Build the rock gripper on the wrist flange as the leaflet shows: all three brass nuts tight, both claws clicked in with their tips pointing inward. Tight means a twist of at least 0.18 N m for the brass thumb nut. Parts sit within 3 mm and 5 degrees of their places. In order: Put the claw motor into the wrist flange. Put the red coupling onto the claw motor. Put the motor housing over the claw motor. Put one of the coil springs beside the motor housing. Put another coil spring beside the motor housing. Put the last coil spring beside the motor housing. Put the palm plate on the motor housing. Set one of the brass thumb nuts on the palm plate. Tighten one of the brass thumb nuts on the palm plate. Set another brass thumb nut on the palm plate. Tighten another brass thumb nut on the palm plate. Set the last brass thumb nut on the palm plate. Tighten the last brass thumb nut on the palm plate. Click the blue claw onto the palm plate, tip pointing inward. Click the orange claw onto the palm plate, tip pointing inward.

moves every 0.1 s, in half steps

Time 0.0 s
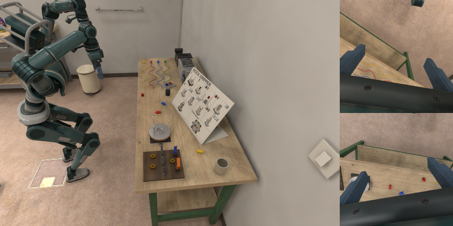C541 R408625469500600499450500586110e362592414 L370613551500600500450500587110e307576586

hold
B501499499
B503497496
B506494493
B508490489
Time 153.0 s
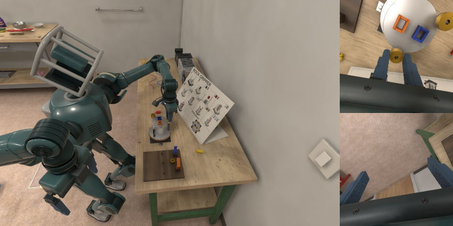C541 R442625308499600500529500596110e371592304 L504672433500600500477500597025e487625506

L500500500500628502500
L500500500500626500500
L500500500498624500500e502510500
L500500500498624500500
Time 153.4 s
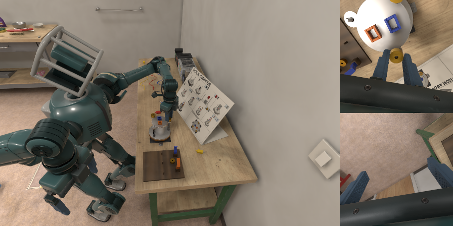C541 R442625308500600500529500596110e371592304 L504672433500600500562500578025e488628505

L500500500500618500500
L500500500500576500500
hold
hold
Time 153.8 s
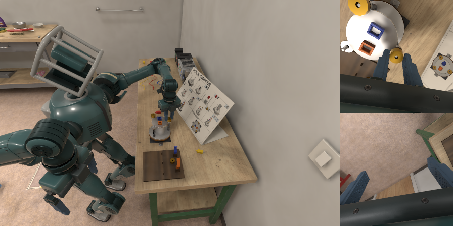C541 R442625308499600500529500596110e371592304 L504672433500600500590500544025e488629505

hold
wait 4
L500500500500452500510
L500500500500402500507e496486502
L500500500500376500500
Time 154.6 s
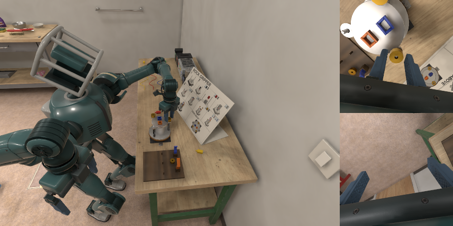C541 R442625308499600500529500596110e371592304 L504672433500600500563500578032e488628505

L500500500500376500500
L500502500500374500500e496488502
L500502500500372500500
L500500500500374500500
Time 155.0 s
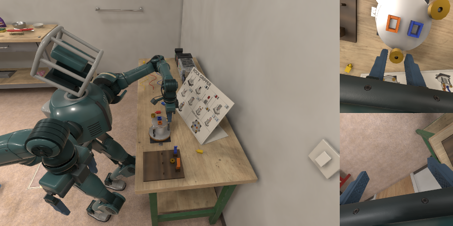C541 R442625308499600500529500596110e371592304 L504673433500600500478500597032e487626506

L500498500500376500500e494484502
L500500500500374500500
L500500500500372500500
L500500500500374500500e496486502
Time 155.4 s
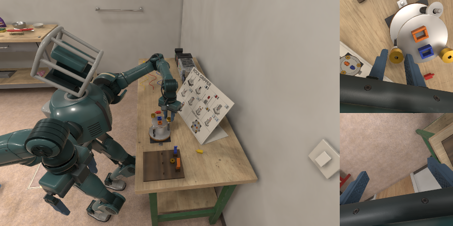C541 R442625308499600500529500596110e371592304 L504673433500600500410500544032e486623506

L500498500500374500500
L500500500500374500500
L500500500500374500500e494484500
L500500500500376500500
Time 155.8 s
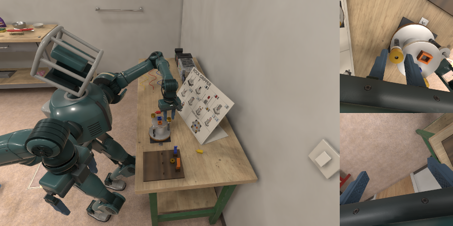C541 R442625308499600500529500596110e371592304 L504672433500600500410500457032e485620506

L500498500500374500500
L500500502500374500500e492482497
L500500500500374500500
L500500500502374500500
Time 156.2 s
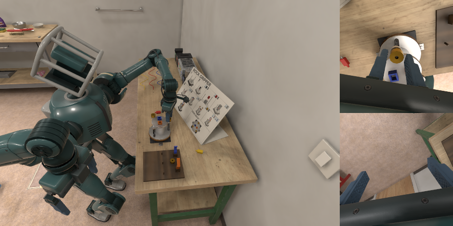C541 R442625308500600500529500596110e371592304 L504672433500600500477500403032e484617506

L500500500502390500482
L500500500500474500500e498492498
L500500500500566500500
L500500500500616500500
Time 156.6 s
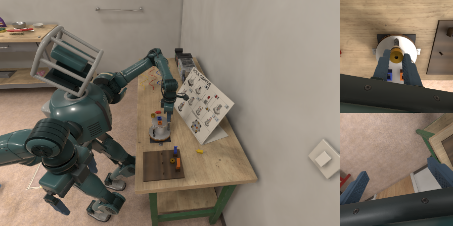C541 R442625308499600500529500596110e371592304 L504672433500600500478500402024e483615505

L500500500500624500500
L500500500500626500500e504512502
L500500500500626500500
L500500500500624500500
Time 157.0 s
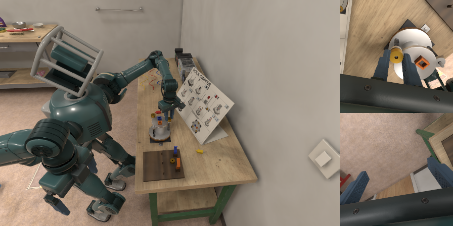C541 R442625308499600500529500596110e371592304 L504672433500600500410501457023e485619505

L500500500498626502500
L500500500498626502500e504514502
L500500500500622500500
L500500500500594500500
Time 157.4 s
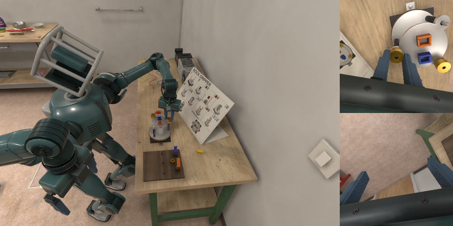C541 R442625308500600500529500596110e371592304 L504672433500600500408500539025e486622506

L500500500500472500500
hold
hold
hold
hold
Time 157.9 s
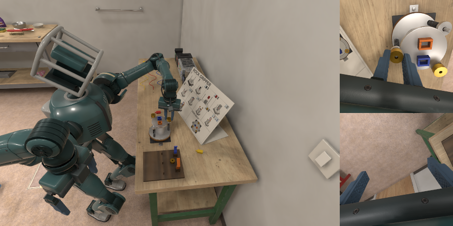C541 R442625308499600500529500596110e371592304 L504672433500600500402500518024e486622506

L500500500500546500500e500500500
L500500500498592500500
L500500500498616500500
L500500500500620500500e504510498
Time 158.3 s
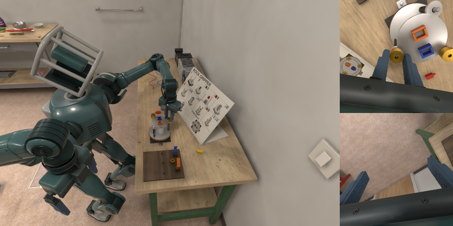C541 R442625308499600500529500596110e371592304 L504672433500600499423500564026e486624506

L500500500500620500500
L500500500500610500500
L500500500500572500500
hold
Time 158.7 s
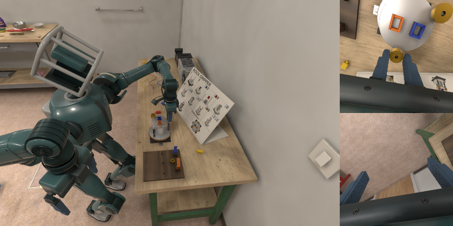C541 R442625308499600500529500596110e371592304 L504672433500600500484500599026e487626506

hold
L498500500500502500500
L498500500500502500510
L498500500500502500507
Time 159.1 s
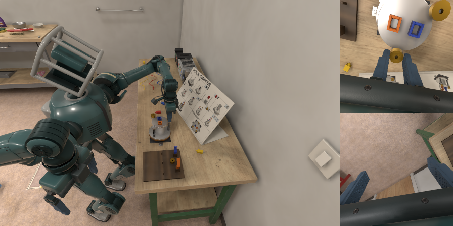C541 R442625308499600500529500596110e371592304 L504672433500600500486500599029e487626506

hold
hold
L502496498
L502478494500496500500
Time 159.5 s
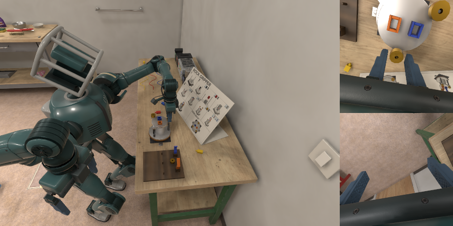C541 R442625308499600500529500596110e371592304 L504672433500600500486500599032e487626505

L501462484500490500506
L506474448500468500500e516472453
L509498412500446500500e526472420
L512516393500436500500
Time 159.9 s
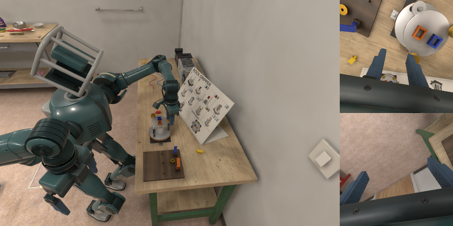C541 R442625308499600500529500596110e371592304 L505668420500600500460500592038e490621496

L512520391500432500500
L512522393500432500500
L510524390500432500500
L510532390500434498500
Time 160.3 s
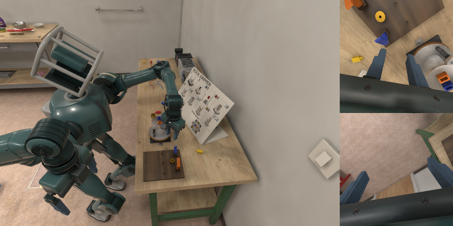C541 R442625308499600500529500596110e371592304 L508672397499600500422499562038e495620474

L510544396500436498500
L508562424498452498500e502518426
L506576452498470498500
L504572478498486500500
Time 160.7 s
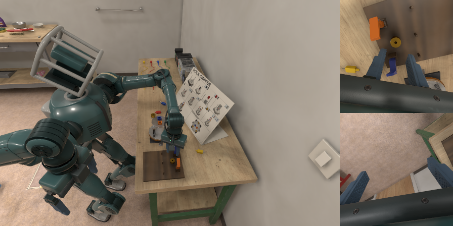C541 R442625308499600500529500596110e371592304 L509685383500600500407500537038e495623457

L503562492
L502542500
L498528502
L500512500
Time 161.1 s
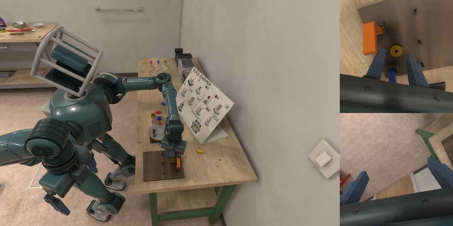C541 R442625308499600500529500596110e371592304 L509693383499600500407500536038e496628456

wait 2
L500500500
L500502500
L498514500
L498528500
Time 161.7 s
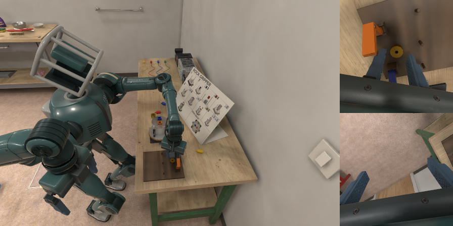C541 R442625308499600500529500596110e371592304 L509695383499600500407500536038e497629456

L498530500
L500524498
hold
L500504500
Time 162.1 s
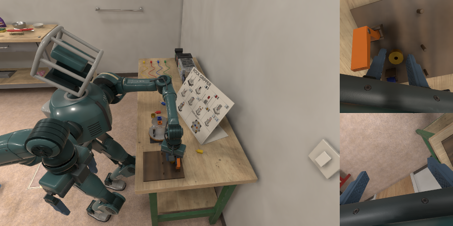C541 R442625308499600500529500596110e371592304 L509700383499600500407499536038e497632456

hold
hold
L500500500500500500476
hold
hold
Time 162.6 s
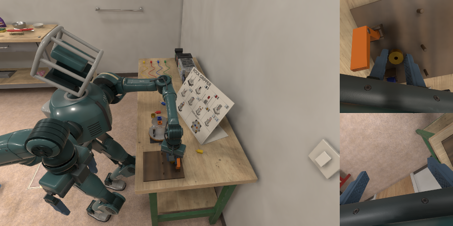C541 R442625308499600500529500596110e371592304 L509700383499600500407500536027e497632456

hold
hold
hold
L500488500
L500466500
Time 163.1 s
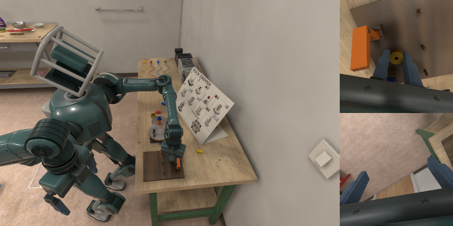C541 R442625308499600500529500596110e371592304 L509699383499600500407499536025e497631456

L500436500
L500412500
L498396506500494500500
L489394519500486500500
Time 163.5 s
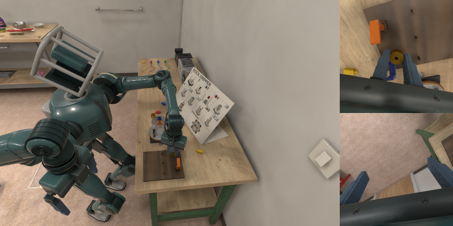C541 R442625308499600500529500596110e371592304 L509682383500600500406500535025e495624457

L475408540500474500500e485442541
L461426559500462500500
L450450577502450500500
L443470586502444502500
